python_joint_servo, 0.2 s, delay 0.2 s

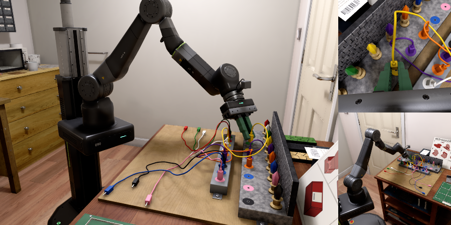R joints -26 50 80 -58 32 90, 731 178 84, 61 -20 -76, -31 -95 0, 11. Torso joints 391. Camera 1119 -547 407, -69 66 -30, 69 73 0
arm.servo_j([-0.455, 0.875, 1.399, -1.012, 0.560, 1.573])
arm.gripper.move(0.011)
torso.move(0.391)

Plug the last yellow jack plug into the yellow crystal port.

arm.servo_j([-0.449, 0.888, 1.413, -1.045, 0.539, 1.610])
arm.gripper.move(0.000)
